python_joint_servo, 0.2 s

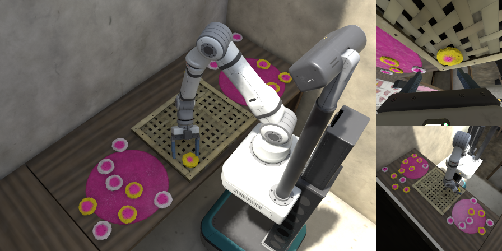R joints -13 38 131 54 46 -2, 341 196 80, -41 50 -76, -62 -76 -17, 90. Torso joints 544. Base. Camera -155 822 1360, 36 -47 -80, -79 -62 1
arm.servo_j([-0.222, 0.661, 2.294, 0.941, 0.801, -0.035])
arm.gripper.move(0.090)
torso.move(0.544)
base.move(0.000, 0.000, 0.000)

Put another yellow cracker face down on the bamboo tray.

arm.servo_j([-0.306, 0.598, 2.310, 0.952, 0.702, -0.069])
